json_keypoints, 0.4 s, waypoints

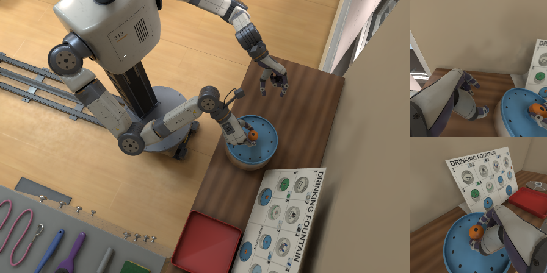R 640 57 141, 38 52 -77, 80 -60 -1, 21, tips 16 22 124, 16 71 125, 6 45 63, -10 43 56, -22 42 51. L 593 225 173, 43 -51 -74, -77 -64 0, 31, tips 15 -15 124, 15 -78 125, 7 -43 75, -10 -40 66, -22 -39 59. Base. Camera 800 -304 1177, -26 22 -94, 73 69 -4
{"right": {"points": [594.7, -4.6, 233.4, 623.9, 69.8, 141.6, 656.6, 44.9, 141.0], "thumb": [16.3, 21.6, 124.2], "index": [15.9, 70.9, 125.1], "middle": [6.3, 44.5, 62.9], "ring": [-10.2, 43.1, 55.9], "little": [-21.9, 41.8, 50.6]}, "left": {"points": [541.4, 286.9, 261.8, 573.5, 208.9, 172.7, 612.6, 241.6, 172.7], "thumb": [14.9, -14.9, 124.2], "index": [15.1, -78.4, 125.5], "middle": [6.5, -43.4, 74.5], "ring": [-9.9, -40.3, 66.2], "little": [-21.7, -39.1, 59.2]}, "base": [0.0, 0.0, 0.000]}

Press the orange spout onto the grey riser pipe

{"right": {"points": [567.3, -39.0, 267.9, 587.3, 42.2, 176.1, 637.8, 3.8, 175.1], "thumb": [15.1, 7.2, 124.2], "index": [14.7, 85.8, 125.1], "middle": [6.3, 44.6, 68.9], "ring": [-10.2, 41.9, 61.3], "little": [-22.0, 40.5, 54.8]}, "left": {"points": [541.6, 287.1, 261.4, 573.7, 209.1, 172.3, 612.7, 241.7, 172.3], "thumb": [14.9, -15.0, 124.2], "index": [15.1, -78.6, 125.5], "middle": [6.6, -43.4, 73.7], "little": [-21.1, -39.1, 58.8]}, "base": [-0.1, -0.1, 0.000]}
